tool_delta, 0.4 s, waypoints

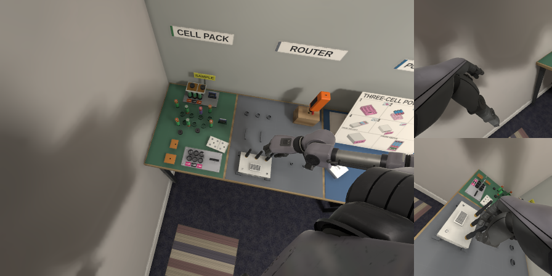R 286 834 246, 0 100 0, -96 0 27, 14, tips 15 32 124, 22 62 125, 5 61 125, -11 40 66, -27 38 59. L -243 691 -223, 1 96 30, 92 11 -37, 96, tips 15 12 123, 26 -105 124, 5 -106 125, -16 -106 122, -40 -102 103. Base. Camera 960, 0 93 36, 100 0 0

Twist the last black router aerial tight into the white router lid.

R500500499500501422499t500501500i500499500m500500500r500501500l500500500 L500500500 B500500500
